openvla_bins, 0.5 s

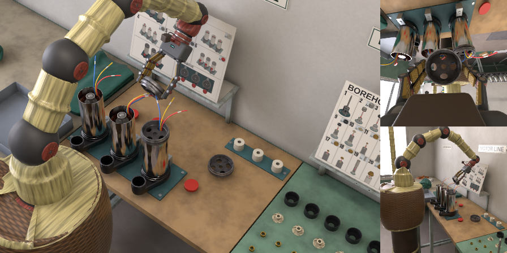R -122 -133 1830, -51 85 16, 73 52 -44, 96. Base. Camera 1594, 4 -68 -73

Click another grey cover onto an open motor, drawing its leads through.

121 135 123 126 169 172 162 128 128 128
